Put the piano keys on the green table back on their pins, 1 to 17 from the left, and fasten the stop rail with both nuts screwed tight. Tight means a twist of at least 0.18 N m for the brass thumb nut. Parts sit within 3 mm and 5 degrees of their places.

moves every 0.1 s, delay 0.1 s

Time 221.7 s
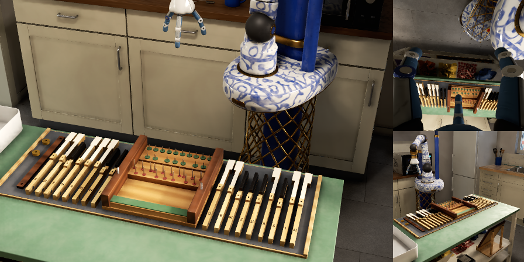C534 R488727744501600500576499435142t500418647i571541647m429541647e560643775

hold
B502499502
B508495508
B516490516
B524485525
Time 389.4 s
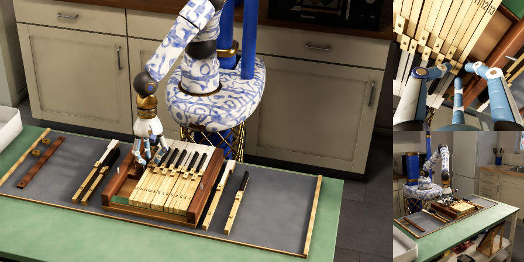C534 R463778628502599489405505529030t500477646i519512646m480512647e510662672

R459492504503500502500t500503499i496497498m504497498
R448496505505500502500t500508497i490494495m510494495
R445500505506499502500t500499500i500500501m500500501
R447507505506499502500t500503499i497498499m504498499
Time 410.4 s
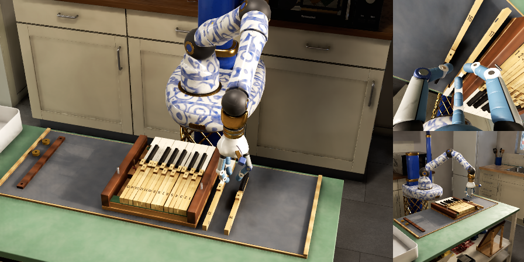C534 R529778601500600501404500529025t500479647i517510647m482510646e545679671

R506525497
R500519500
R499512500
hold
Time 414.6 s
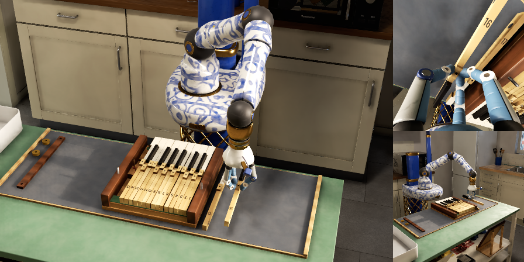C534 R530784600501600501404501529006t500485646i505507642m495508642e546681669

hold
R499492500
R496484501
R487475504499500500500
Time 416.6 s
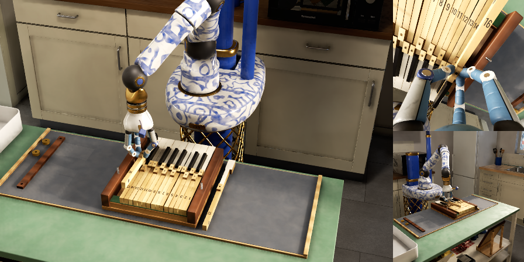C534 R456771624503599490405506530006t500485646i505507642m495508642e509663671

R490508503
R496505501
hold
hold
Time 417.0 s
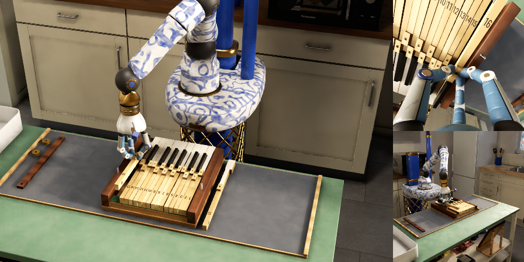C534 R452774625503599490405506529006t500485646i505507642m495508642e505665669

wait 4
R500501501
R500502501499500502500
R500504501
R500504500
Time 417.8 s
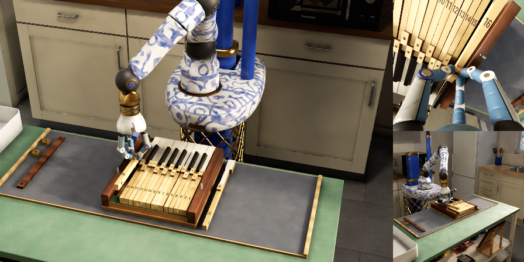C534 R452775625502599489405505529006t500485646i505507642m495508642e505665669

R500505500
R500505500
R500505500
R500505500
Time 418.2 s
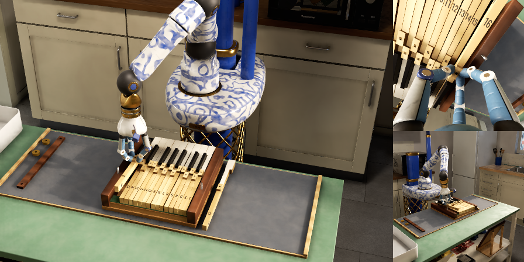C534 R452777625501599489404505529006t500485646i505507642m495508642e505665669

R500505500
R500505500
R500505500
R500505500
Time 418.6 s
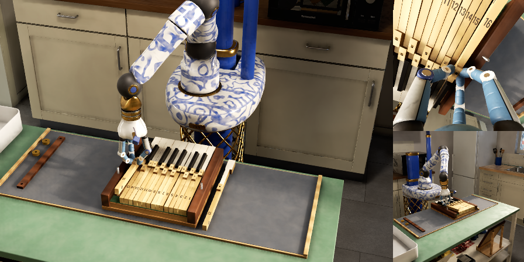C534 R452779625501599489405505529006t500485646i505507642m495508642e504667667

R500505500
R500506500
hold
R500502500
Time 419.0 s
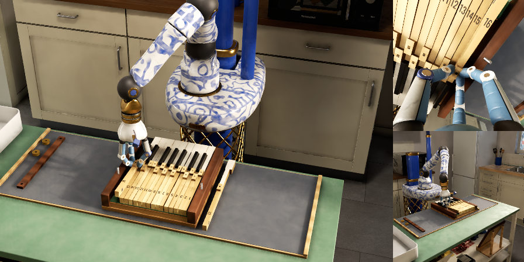C534 R452782625501599489404505529006t500485646i505507642m495508642e504668666

hold
hold
hold
Rt500513494i489491493m510492493
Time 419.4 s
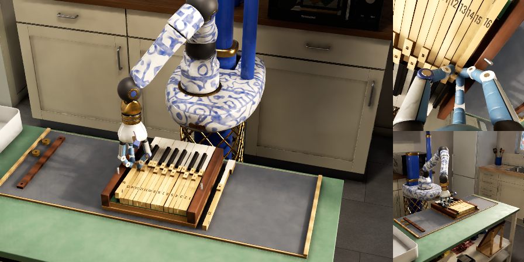C534 R452782625501599489405505529006t500485646i505507642m495508642e503668666

Rt500501500i499500500m501500500
Rt500499500i501500500m499500500
Rt500499500i501501500m499501500
Rt500498499i501500499m499500499
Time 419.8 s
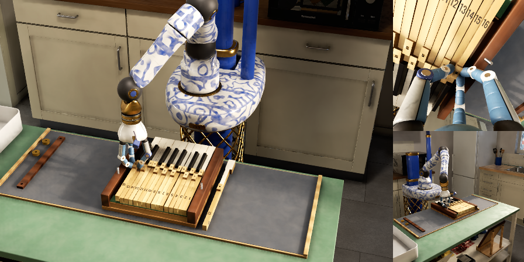C534 R452782625501599489405505529011t500483646i507509644m493509643e503668666

Rt500498499i502501499m498501499
Rt500494500i508502501m493502501
Rt500493501i510503503m490502503
Rt500492501i509502503m491502503
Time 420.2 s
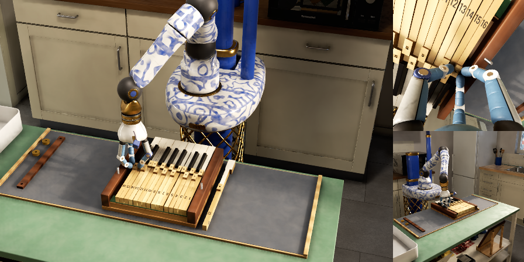C534 R452782625501599489405504529020t500480645i513510644m488511644e503668666

Rt500492502i506501502m492501503
R503496500t500492502m492500503
R505490500t500492503i502500501m491500503
R515484498501500501500t500492502m491500502
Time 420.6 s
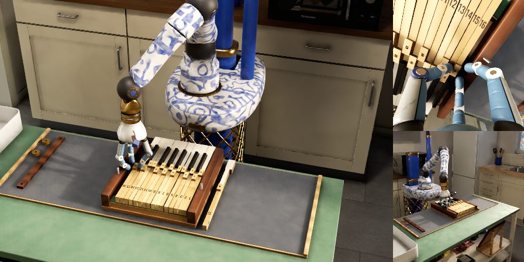C534 R452780625501599489405504529030t500475646i519511646m482513646e504667667

R529482494503500503500i501500500m492498501e531493509
R543484490504500505500t500501500i499499500m500497500e542496510
R551489488504500507500t500508498i493496498m510495497e548500510
R554495488505501508500t500503499i499500500m504500499
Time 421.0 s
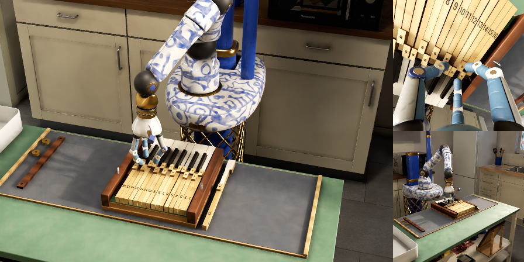C534 R465774622496600493404498529034t500472647i519511646m477511647e514665670

R556498487505501508500t500502499i499499499m503500499
R557500486506500508500t500508498i492495496m509495496
R556500487506500509500t500501501i502501501m499501501
R556502488506500509500t500500501i500500501m501500500
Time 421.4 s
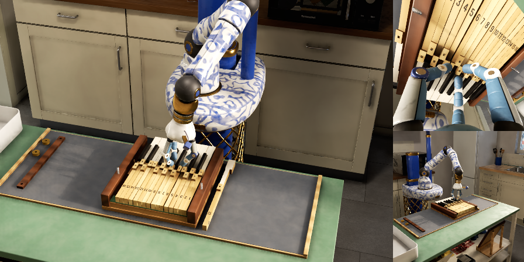C534 R490773616482598502406483529018t500480645i513507644m486508644e539670675

R556504488505500508500t500498501i506503502m495503502
R552510488505500507500i503502501
R545517490504500506500e530532498
R535523492503500505500e523531496
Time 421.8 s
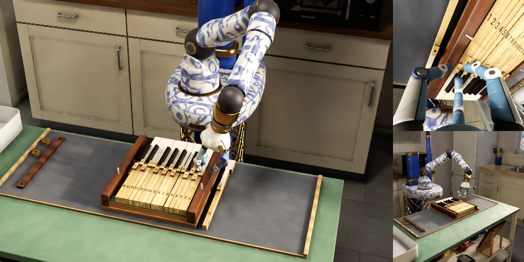C534 R511777612471595508409470528027t500478646i518510646m482511646e554682676

R523526495502500503500e515526494
R511523497501500502500e507519493
R504517499
R502511500
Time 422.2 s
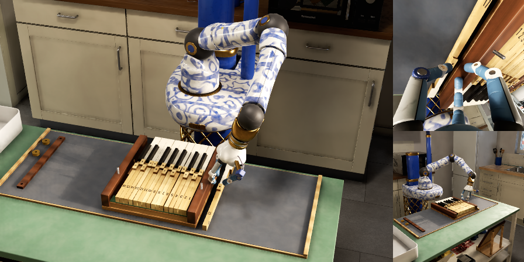C534 R517786610467594511410466527027t500478646i518511647m482511646e558690674

hold
hold
hold
hold
hold
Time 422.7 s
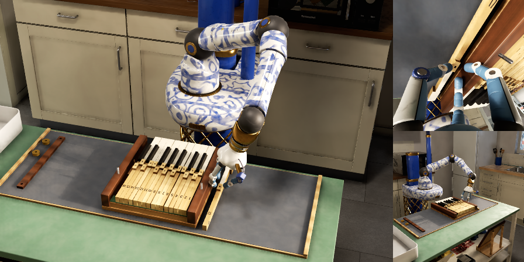C534 R518788610468594510410466527027t500478646i518511647m482511646e558691673

R499503500
R499507500
R499511499
R499512499
R499510500
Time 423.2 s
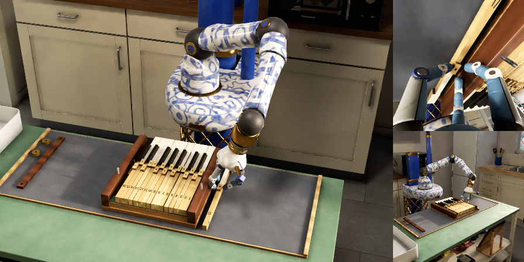C534 R517791610468594510410466527027t500478646i518511647m482511646e558693672

R500507500
R500504500
hold
hold
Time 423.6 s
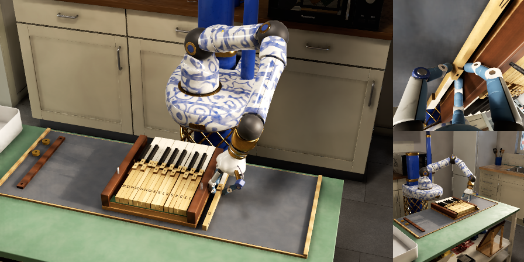C534 R517794610468594510410466527027t500478646i518511647m482511646e559694671

Rt500502500i498499500m502499500
Rt500508500i493496500m507496500
Rt500505500i497498500m503498500
Rt500506498i491495496m508495496
Rt500514492i482489488m518489488
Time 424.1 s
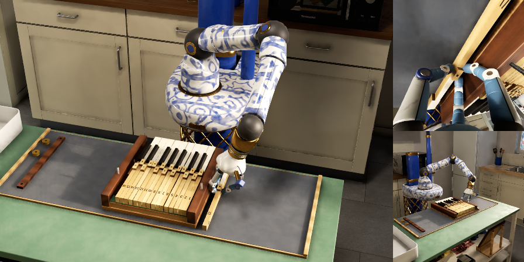C534 R517794610468594510410466527020t500482647i515509647m485509647e559694671

Rt500523486i473484479m526483480
Rt500523486i480486484m520485484
R500497500t500525485i480485483m519485484
R501494500t500523487i480485484
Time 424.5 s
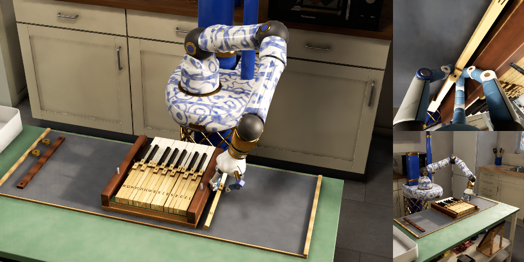C534 R517794610468594510410466527006t500484645i506507642m494507642e559694671

R502488500
R502484499
R501483499
R501485500
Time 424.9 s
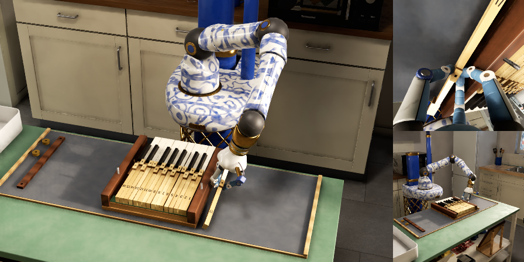C534 R518789610468594510410466527006t500484645i505507642m495507642e558691673

R501489500m519485484
R501493499
hold
R500499500
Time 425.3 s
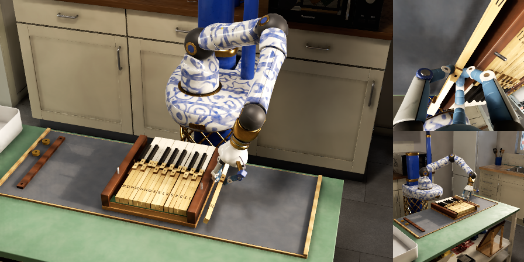C534 R518785610468594510410466527006t500484645i505507642m495507642e558690674

hold
hold
R500493500
R499484501500500499500
R494473502499500498500i480485483
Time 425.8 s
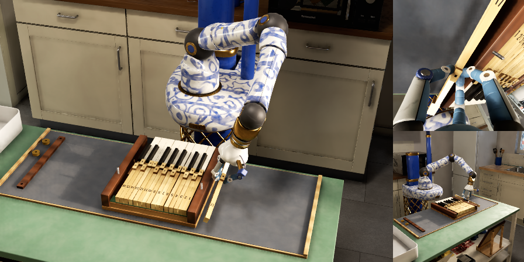C534 R518782610468594510410466527006t500484645i505507642m495507642e557688675

R487465504497500497500
R474468509496500495500e486471512
R460476513496500494500e480470509
R451487516496501494500
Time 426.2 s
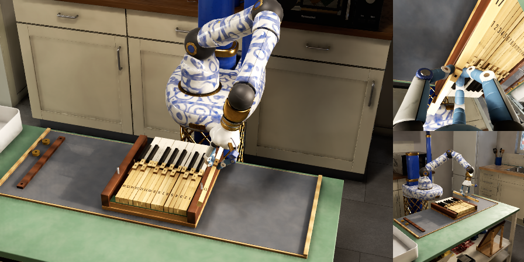C534 R508770613475597505408474528006t500484645i505507642m495507642e551676679

R448495517495501494500
R447499517495500493500
R447499517494500493500
R447499517494500493500
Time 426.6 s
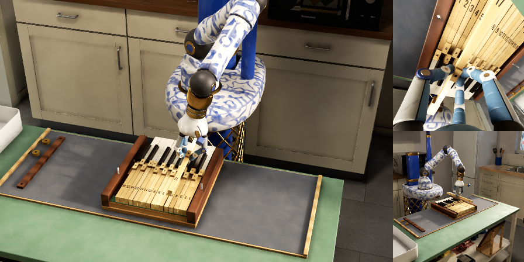C534 R490769619483599499406484530006t500484645i505507642m495507642e541668679

R447499518494500494500
R447499518495500494500
R448500518495500494500e459492496
R452502516496501494500e462496495
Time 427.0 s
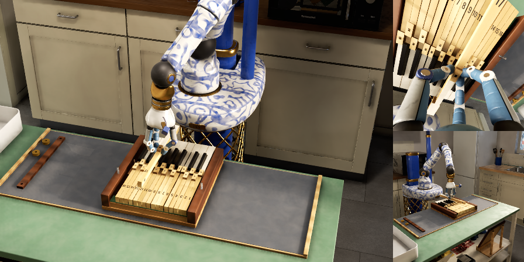C534 R468769626493599491405496531006t500484645i505507642m495507642e522660679

R458505514496501496500e465500493
R467510510497500497500
R477515508498500498500
R487515504
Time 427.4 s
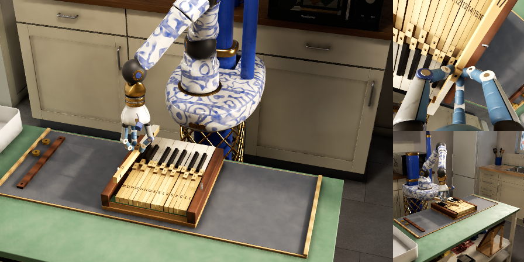C534 R452772631499599486405504531006t500484645i505507642m495507642e508659676

R495511502
R499506500
hold
hold
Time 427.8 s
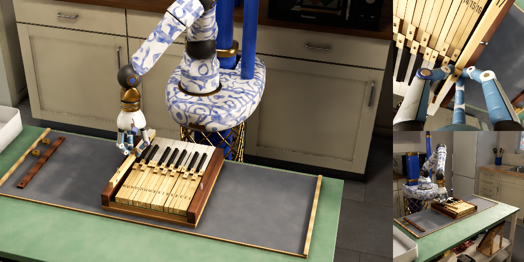C534 R450776631500599486405504532006t500484645i505507642m495507642e504662673

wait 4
R500501501
R500502501499499500500
R500504501499498500500
R500504500
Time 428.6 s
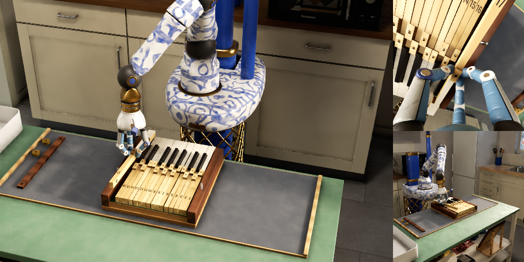C534 R450777632500599485405504531006t500484645i505507642m495507642e504662673

R501505500
R500504500
R500504500
R500504500
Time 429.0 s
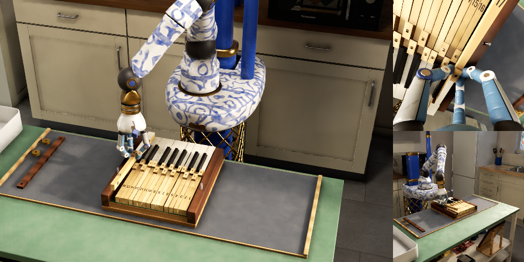C534 R450779632500599485405504530006t500484645i505507642m495507642e503662672

R500505500
R500505500
R500505500
R500504500
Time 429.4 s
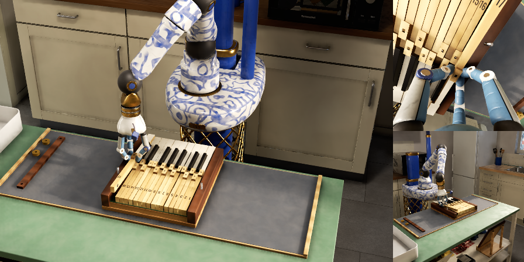C534 R450781632500599485405504530006t500484645i505507642m495507642e502663671

R500503500
hold
hold
Rt500517491i485488488m515488489
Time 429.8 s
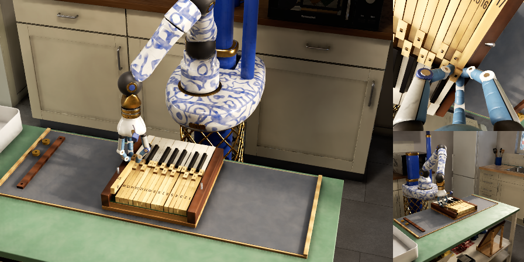C534 R450782632500599485405504530006t500484645i505507642m495507642e502664670

Rt500506498i494496497m505496497
Rt500499500i501500500m499500500
R500501500i501501500m499501500
Rt500499499i501501500m499501500
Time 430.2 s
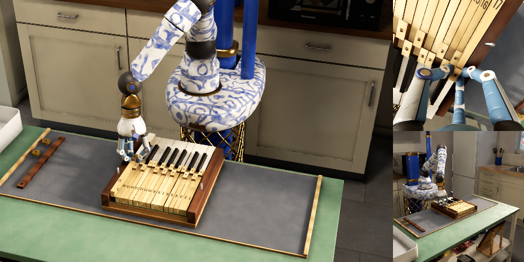C534 R450782632500599485405504530010t500482646i507507643m493507642e502664670

Rt500499499i502501500m498501500
Rt500496499i503502500m496502500
Rt500496500i504502501
Rm497502501
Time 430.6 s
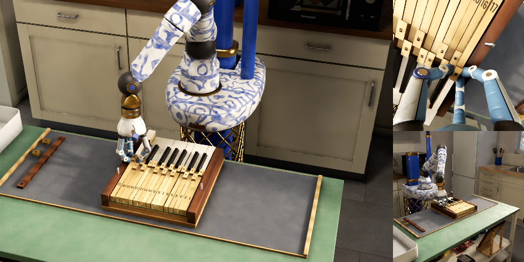C534 R450782632500599485405504530013t500480644i509508642m492509641e502664670

Rt500496501i503502501m497502502
hold
Rt500496501m497502502
Rt500495502
Rm496502503
hold
R501499500t500495502m496503503
R501492500t500494502i500501500
R501483500i499500500m495503503
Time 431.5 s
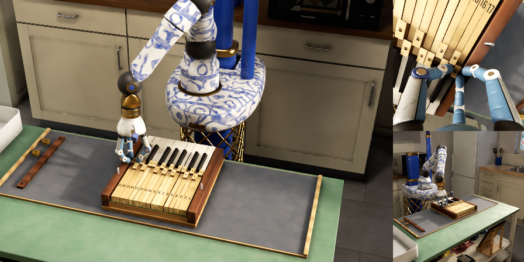C534 R450782632500599485405504530017t500479645i511510643m490509642e502663671

R498474502t500497501i499499500m499501500
R494471504t500502500i504500501m498500500
R492476506t500503500i507501502m496500501
R493483506i508502503m494500502
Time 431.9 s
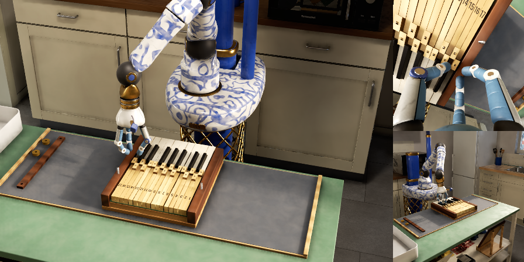C534 R449771633500599485405504530022t500476646i512510644m487511644e503658677

R495491503m495501502
R498497501i504501501m496501501
Ri502500501m498501501
Rm498500501
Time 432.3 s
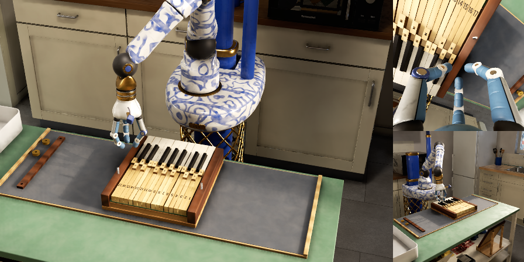C534 R447768634500599485405504530029t500477646i519512646m481512646e503658678

Rt500499501i501500501
Rt500491503i508504503m492504503
Rt500472505i524514505m476513505
Rt500459503i540523502m462522503
Rt500453497i541524497m460523498
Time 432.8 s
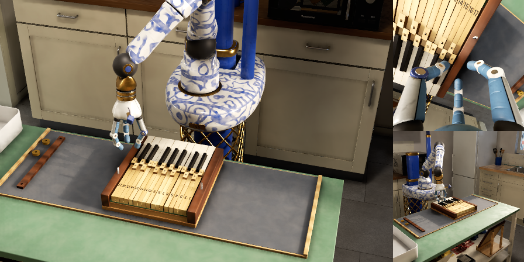C534 R447768634500599485405504530051t500466650i529516650m471516650e503658678

Rt500469495i529517494m471517494
Rt500484496m484509495
Rt500494498
hold
